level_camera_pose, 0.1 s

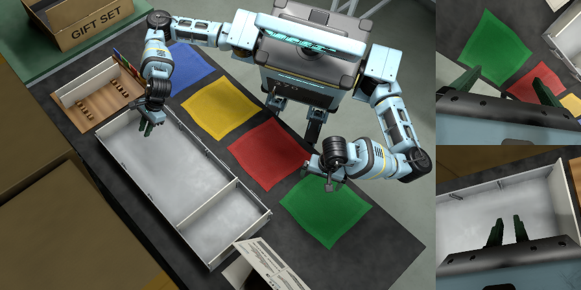R -282 1348 834, -36 88 -31, -65 0 76, 23. L 340 1272 588, 0 100 0, -93 0 36, 110. Base. Camera 1479, 0 87 50, 100 0 0
R430837459464588469435500576023 L585818397500600500407500536110 B500500500

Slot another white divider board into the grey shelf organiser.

R421837468464588469435500576023
